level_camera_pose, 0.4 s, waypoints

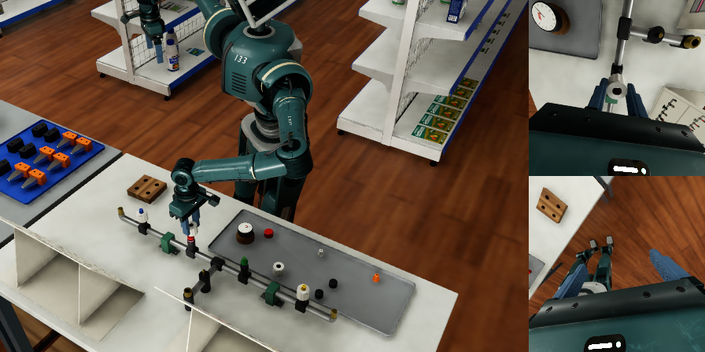R -381 901 1747, 0 100 0, -44 0 90, 110. L -203 1130 1105, 1 100 0, -56 1 -83, 33. Base. Camera 2127, 1 65 76, 100 -1 0
R405725687500600500456500590110 L449782526501600500444501417033 B500500500

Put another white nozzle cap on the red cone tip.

L448788527500600500444501417021
